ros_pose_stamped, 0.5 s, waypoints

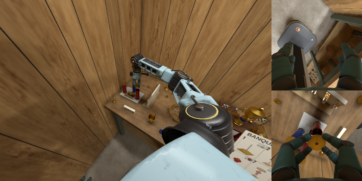R 529 -442 957, 0 0 -100, -70 71 0, 23, tips 18 -19 130, 19 20 130, -19 20 130, -19 -20 130. L 240 171 793, 11 -37 -92, 67 -65 35, 112, tips 19 66 131, 19 -66 131, -19 -66 131, -19 66 131. Base. Head -42 45. Camera 113 -56 1458, 53 -47 -71, -67 -74 0
right_pose: {position: {x: 0.5285, y: -0.4416, z: 0.9568}, orientation: {x: -0.378, y: 0.926, z: 0.001, w: 0.001}}
right_gripper: {position: 0.0234}
right_thumb: {thumb_x: 0.0184, thumb_y: -0.0194, thumb_z: 0.1297}
right_index: {index_x: 0.0186, index_y: 0.0202, index_z: 0.1301}
right_middle: {middle_x: -0.0186, middle_y: 0.0199, middle_z: 0.1304}
right_ring: {ring_x: -0.0186, ring_y: -0.0202, ring_z: 0.1302}
left_pose: {position: {x: 0.2395, y: 0.1710, z: 0.7928}, orientation: {x: 0.909, y: 0.366, z: -0.020, w: 0.198}}
left_gripper: {position: 0.1117}
left_thumb: {thumb_x: 0.0186, thumb_y: 0.0661, thumb_z: 0.1311}
left_index: {index_x: 0.0186, index_y: -0.0661, index_z: 0.1310}
left_middle: {middle_x: -0.0186, middle_y: -0.0661, middle_z: 0.1310}
left_ring: {ring_x: -0.0186, ring_y: 0.0661, ring_z: 0.1310}
base: {forward: 0.0000, left: 0.0000, turn_left: 0.000}
head: {pan: -0.731, tilt: 0.784}

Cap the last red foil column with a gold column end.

right_pose: {position: {x: 0.5246, y: -0.4457, z: 0.9456}, orientation: {x: -0.380, y: 0.925, z: -0.001, w: 0.001}}
right_gripper: {position: 0.0081}
right_thumb: {thumb_x: 0.0187, thumb_y: -0.0120, thumb_z: 0.1274}
right_index: {index_x: 0.0196, index_y: 0.0065, index_z: 0.1253}
right_middle: {middle_x: -0.0176, middle_y: 0.0060, middle_z: 0.1255}
right_ring: {ring_x: -0.0176, ring_y: -0.0061, ring_z: 0.1252}
left_pose: {position: {x: 0.2396, y: 0.1709, z: 0.7928}, orientation: {x: 0.909, y: 0.366, z: -0.020, w: 0.198}}
